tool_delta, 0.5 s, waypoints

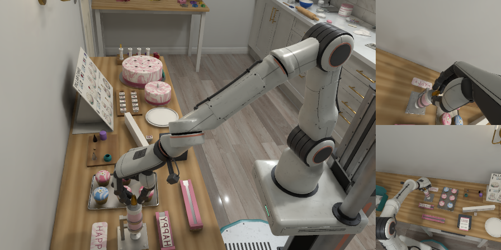R -101 721 573, -1 100 -1, -99 -1 11, 15, tips 22 48 177, 34 84 178, 8 84 178, -14 58 90, -31 56 81. Base. Camera 1734, 5 60 80, 100 -8 0

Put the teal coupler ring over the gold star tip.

R462524457500500488525t500488500i500513500m500513500r500499504l501500503 B500500500
